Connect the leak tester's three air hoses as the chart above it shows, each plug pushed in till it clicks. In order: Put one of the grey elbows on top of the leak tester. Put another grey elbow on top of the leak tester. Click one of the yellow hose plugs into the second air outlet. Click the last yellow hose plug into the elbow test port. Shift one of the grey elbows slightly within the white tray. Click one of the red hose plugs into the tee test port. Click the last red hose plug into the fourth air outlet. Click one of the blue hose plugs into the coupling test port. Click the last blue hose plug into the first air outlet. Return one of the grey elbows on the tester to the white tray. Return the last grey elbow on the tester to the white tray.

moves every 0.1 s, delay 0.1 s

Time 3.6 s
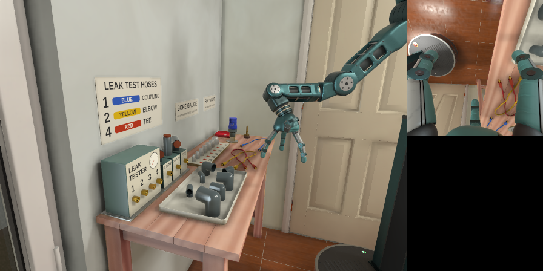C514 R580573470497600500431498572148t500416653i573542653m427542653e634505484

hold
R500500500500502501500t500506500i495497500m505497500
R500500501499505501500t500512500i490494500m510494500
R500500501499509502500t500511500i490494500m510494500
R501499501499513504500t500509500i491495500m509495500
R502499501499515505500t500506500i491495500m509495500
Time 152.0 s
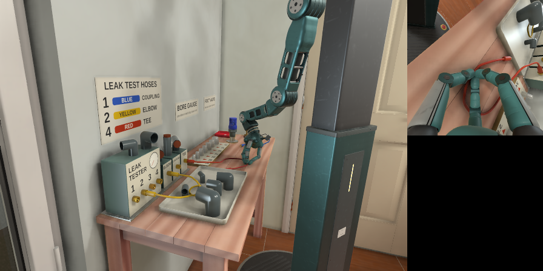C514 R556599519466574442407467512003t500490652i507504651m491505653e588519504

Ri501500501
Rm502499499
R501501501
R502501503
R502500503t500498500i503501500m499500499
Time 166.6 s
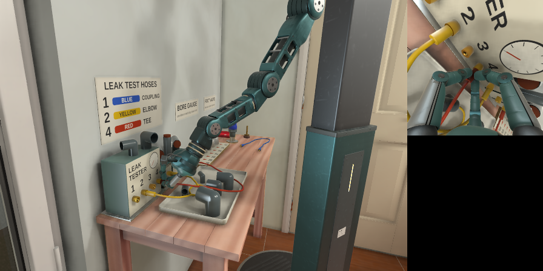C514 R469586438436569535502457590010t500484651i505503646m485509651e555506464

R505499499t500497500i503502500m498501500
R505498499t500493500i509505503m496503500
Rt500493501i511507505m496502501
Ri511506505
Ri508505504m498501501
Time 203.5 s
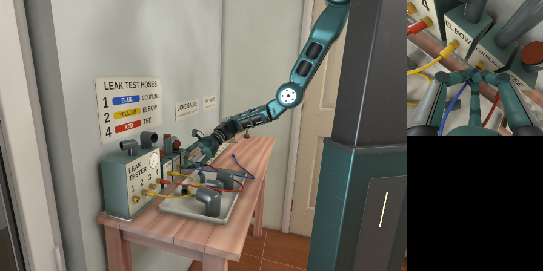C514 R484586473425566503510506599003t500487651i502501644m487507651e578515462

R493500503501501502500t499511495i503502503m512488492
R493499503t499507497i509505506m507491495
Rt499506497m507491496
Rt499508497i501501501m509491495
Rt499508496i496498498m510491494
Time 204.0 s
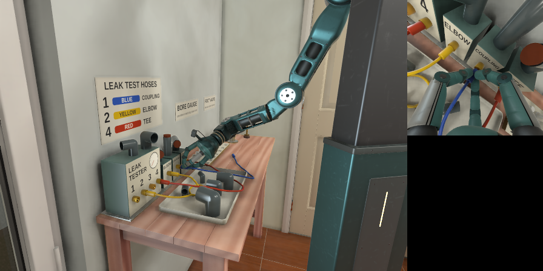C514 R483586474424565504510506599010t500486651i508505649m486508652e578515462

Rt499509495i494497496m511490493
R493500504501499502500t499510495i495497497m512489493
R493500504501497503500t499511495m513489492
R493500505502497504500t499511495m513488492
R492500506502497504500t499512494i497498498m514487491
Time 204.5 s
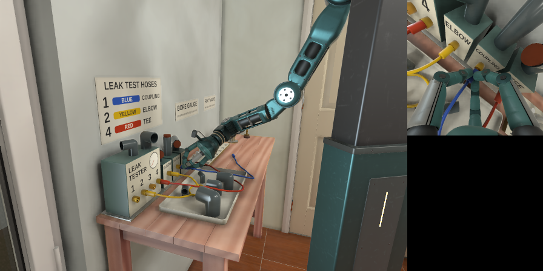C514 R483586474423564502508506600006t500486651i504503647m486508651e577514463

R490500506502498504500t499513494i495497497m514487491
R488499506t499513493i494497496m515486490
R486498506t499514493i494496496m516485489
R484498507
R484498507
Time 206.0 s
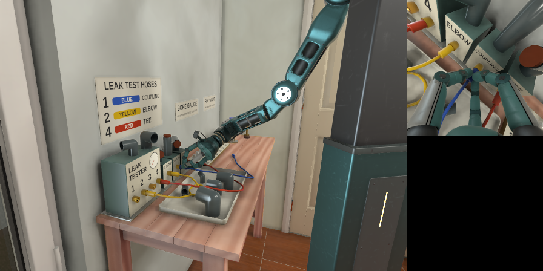C514 R483586474421561501504504600006t500485652i503502646m486508652e576513465

R502500499t500498500i503502501m499501500
R503499499t500494500i508505502m495503500
R505497500t500493501i511507504m493504501
R504496501t500494501i512507505
R503497501i509505504m498501501
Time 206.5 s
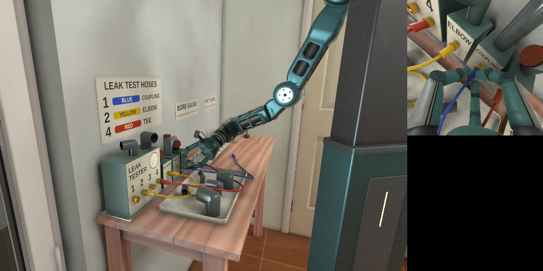C514 R484586474421561501504504600021t500479651i511506648m481511651e578514464

Ri506503503
hold
R499500500t500499500
R500499500i501501500
R503491499
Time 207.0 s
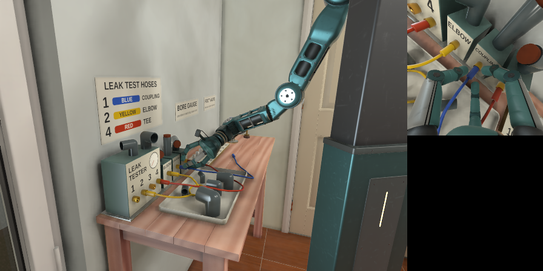C514 R485585474421561501504504600032t500476652i520512652m479512652e579515463

R508484499500501500500
R518482507501505499500
R527485518503509497500t500502500i498499500m502499500
R532493528504513495500t500503500i496498499m504498499
R533500535505516494500t500509497i488493495m511493495
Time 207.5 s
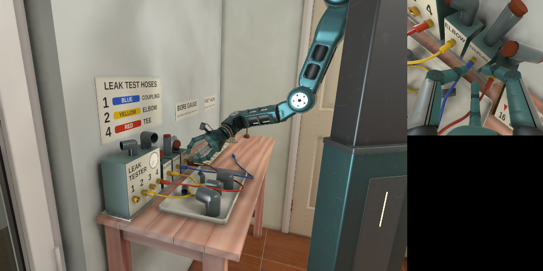C514 R492578478423563508511502599032t500476652i521512652m479512652e590519458

R534504538504516493500t500501499i498499499m502499499
R533505539503516492500t500498501i503502502m497501502
R533505538503517492500m495503503
R532505536503517493500
R531505534503518493500
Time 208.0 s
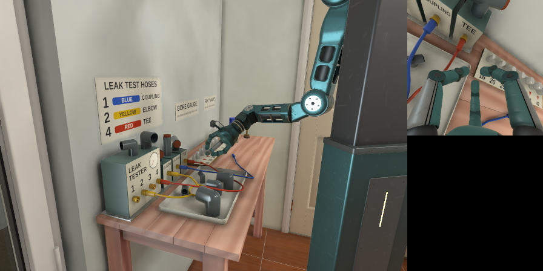C514 R511580499438571533540492591026t500478652i518511652m482511652e600520453

R528504533503518494500
R526505530503517494500
R524505528503517494500
R522504526503518494500
R521504524504518494500
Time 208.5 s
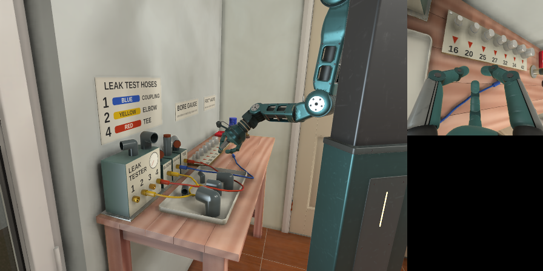C514 R527582517461575554565481573028t500477652i519511653m481511652e603521451

R519504522504518495500
R517504520503517495500
R515504518503516495500
R513504515503515495500
R509503511502512496500
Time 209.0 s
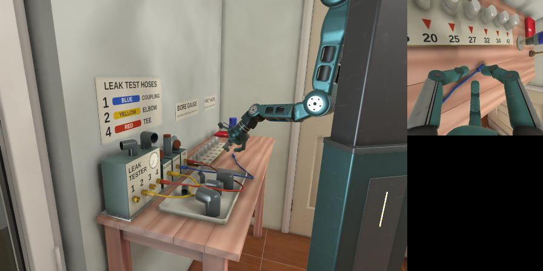C514 R538585530488574567583470547028t500477652i519511653m481511652e602521452

R506501508501508497500
R503500504
R501500501
hold
hold
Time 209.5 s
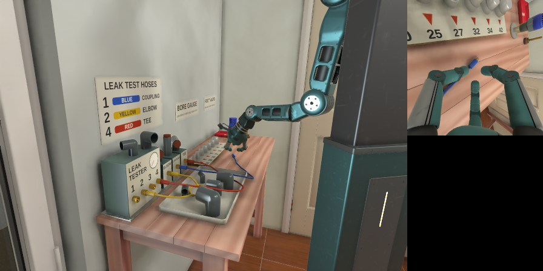C514 R541585534500573569587466536028t500477652i519511653m481511652e600520454

R501506505
R501513511
R502517516
R502519518
R501517515
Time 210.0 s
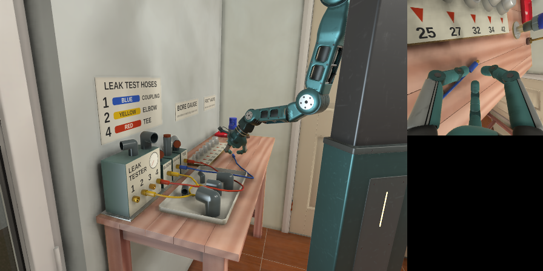C514 R542591539500573569587466536028t500477652i519511653m481511652e597520457

R501513511
R501510508
R500508506t500503500i497498500m502499500
R500506503t500505500i495497500m504498500
Rt500505500i495497500m504497500
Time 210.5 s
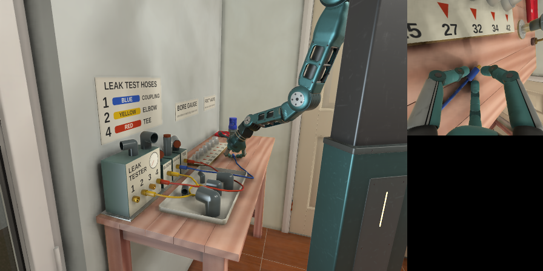C514 R542598544500572569587466536025t500479652i518510653m482510653e593518464

R500502500t500505500i496498499m504497500
Rt500502499i496497498m504498498
R500502499t500505497i491495495m508495495
Rt500509496i488493493m513493493
R500502500t500505498i495497497m507496497
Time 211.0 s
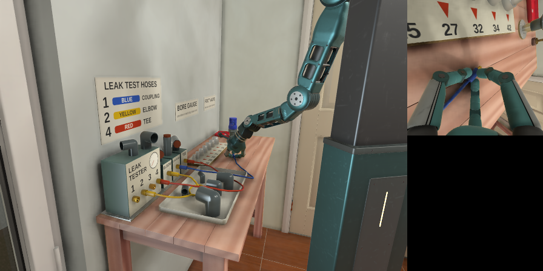C514 R542598544500572569587466536011t500484651i509505650m487508651e592518465

Rt500506497i496498498m508496496
R501503500t500507496i496497498m509495495
R500504500t500508496i494496497m511493494
Rt500509496i493496497m512493494
Rt500510496i492495496m513492493
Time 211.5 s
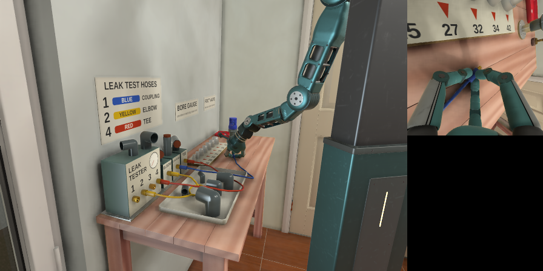C514 R542598544500572569587466536010t500485651i508505649m487508651e592518465

Rm512492493
Rm512492493
R501503500
R501497500
R501489500499499499500
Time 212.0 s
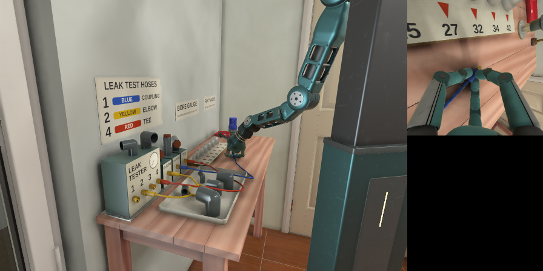C514 R542598544500572569587466536009t500485652i507504649m487507651e592518465

R500477499500497500500t500508496i497498498m510493494
R499467497501496500500t500506497i502500501m507494496
R498459492502496500500i502501501m507494496
R497453487503497500500t500508496i501500500m508493495
R496451485504498500500t500509495i498498499m510492494
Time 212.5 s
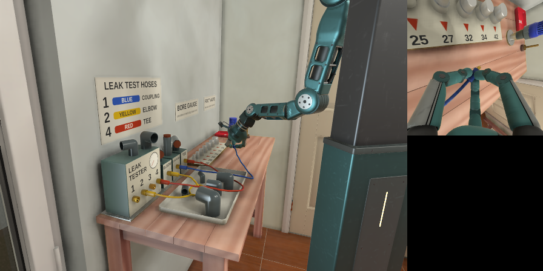C514 R541582542496571570584465540008t500485652i506504648m487508651e597520459

R495449485505498500500t500511495i495497498m512491493
R495448485505498500500m512490493
R495448485504498500500i496497497m511490493
R495448484504498500500t500510495i496497497m511490493
R495448484505498501500t500509496i497498498m509491494
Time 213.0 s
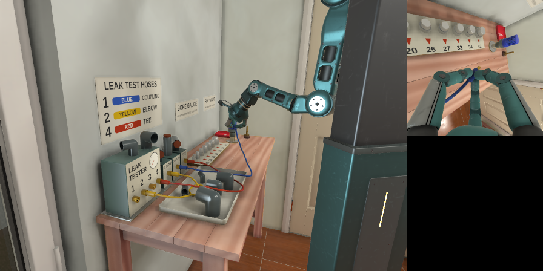C514 R539553533493566575583462541007t500485652i506503649m487507652e603521451

R495448484504498501500i499498500m509491494
R495448485504498500500i500499500m509491494
R495451486504498500500i500499500m508491494
R496456487504498500500t499507496i501499500m507491495
R497467491503499500500i501500500m507491495
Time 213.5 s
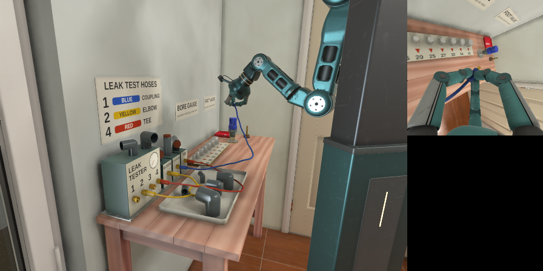C514 R536525524489559580582460542008t500485652i506503649m487507652e601521451

R497478494t499508496i502500501m507491495
R499489497501500500500t499509495i500499500m508490494
R500496499t499511494i497497498m510489493
Ri496497498m510489493
Ri496496497m511488492
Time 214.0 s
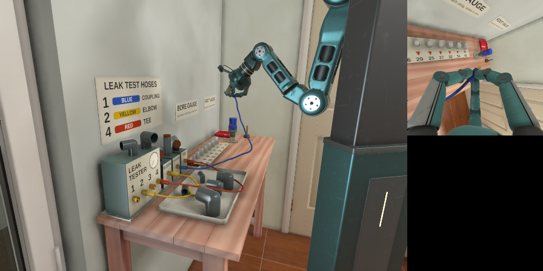C514 R536517522488557581581459541008t500485651i507504649m487507652e597520453

Ri496496497m511488492
Rt499511495i497497498m511488492
Rt499511495i498497499m511488492
Rt499511494i498498499m511488492 B500500505
Rt499511494i498498499m511488492 B501500514
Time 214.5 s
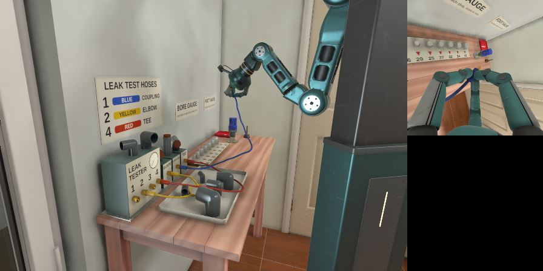C514 R536517522488557581581459541007t500485651i506503648m487507651e597520453

Rt499511494i499498499m510488492 B502500525
R499500500t499511494i499498499m510488492 B503500533
Rt499508496i504501502m507491495 B503500541
Rt499508496i504501502m507490495 B504500549
R499500499t499508496i503500502m507490495 B505500556
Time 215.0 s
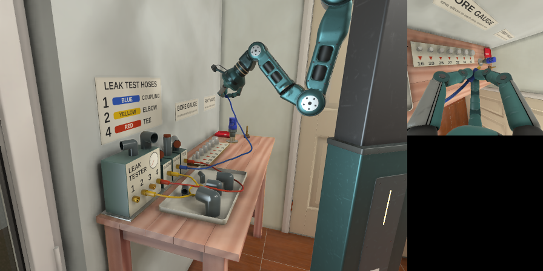C514 R525517514479557579576459550008t500485651i507504649m487508652e594520453

Rt499508496i501499500m508490494 B505500563
Rt499508496i500498499m508491494 B505500568
Rt499508496i499498499m508491495 B506500573
R500500500500499500500t499508496i499498499m508491495 B506500576
Rt499508496i499498500m508491495 B506500579
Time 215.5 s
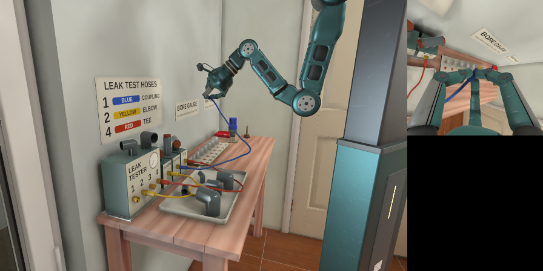C514 R504517492459557571561459568010t500485651i508505650m487508652e588520451

R500500500i500498500m508491495 B507501580
Ri500498500m508491495 B507501582
Rt499508496i500498499m508490494 B506501580
Rt499507496i500498499m508490494 B506501578
Rt499507496i499498499m508490494 B506501575
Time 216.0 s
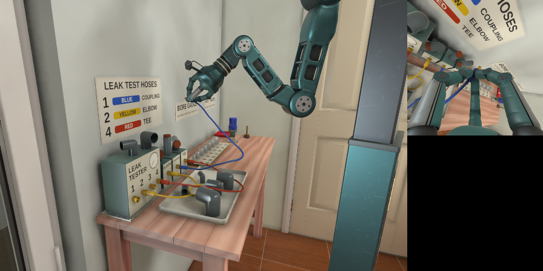C514 R489517461439557555537459583009t500485651i508505650m487508652e581520447

Ri499498500m507491495 B506500572
R500500500499500500500t499508497i499498500m507491495 B505500567
Rt499508497i500498500m507491495 B505500560
Rt499508496i500498499m507491495 B504500553
Rt499508496i500498499m507491495 B504500546
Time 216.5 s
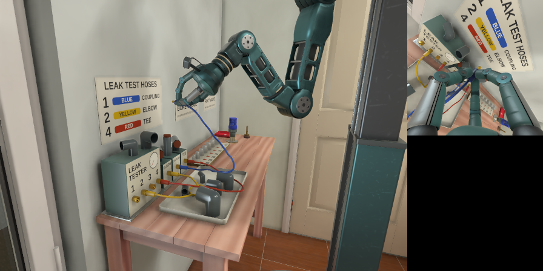C514 R483517432427558538514459590009t500485651i508505650m487508651e576520442

Rt499508496i500498499m507491495 B503500538
R500499501t499507496i499498499m507491495 B502500529
Rt499508496i499498499m507491495 B502500520
Rt499508496i499498499m507491495 B501500511
R500500501t499508496i499498499m507491495
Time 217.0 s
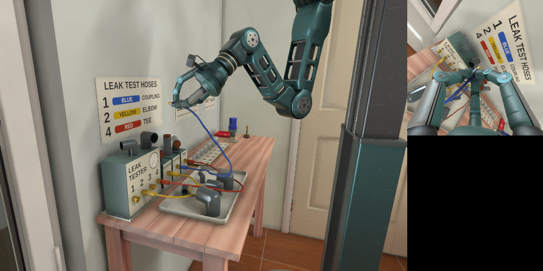C514 R483517418423557529504459591009t500485651i508505650m487508651e573520439

Rt499508496i499498499m507491495
R501500500500501500500t499507496i499498499m507491495
Rt499507496i499498499m507491495
R500500500500500500500i499498499m507491495
Rt499508497i499498499m507491495
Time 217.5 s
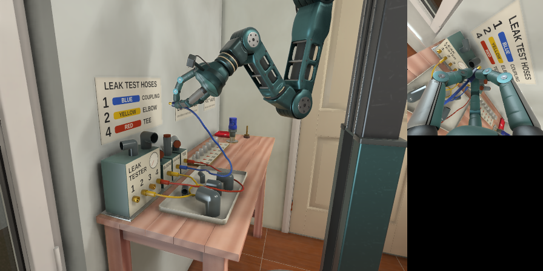C514 R484517418423557529504459591009t500485651i508505649m487508651e573520438

Rt499508497i499498499m507491495
Rt499508497i499498500m507491496
Rt499508496i499498499m507491495
Rt499508496i499498499m507491495
Rt499508496i499498499m507491495
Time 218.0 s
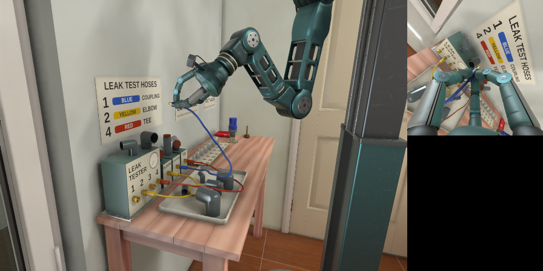C514 R484517418423557529504459591009t500485651i508504649m487508652e574520439

Rt499508496i499498499m507491495
R499503498t499508496i499498499m507491495
R496511494500501500500t499507496i499498499m507491495
R493521490500502499500t499507496i499498499m507491495
R490530485500503498500t499508496i499498499m507491495
R489536483500503498500t499508497i499498500m507491495
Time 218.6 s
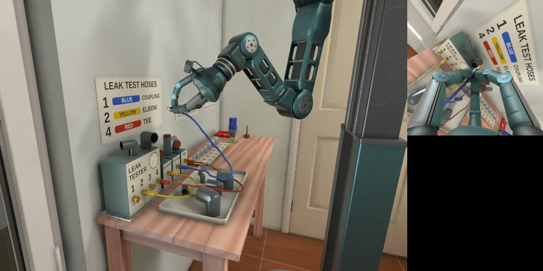C514 R482522416424558530505459591009t500485651i508504649m487508652e574520438

R488538483500503498500t499508496i499498499m508490494
R489540483501503497500t499509496i497497498m509489494
R491540484502502496500t499510495i495496497m510489493
R492541486503502496500t499511495i495495497m511488493
R493542488503501495500t499511494i496496497m511488492
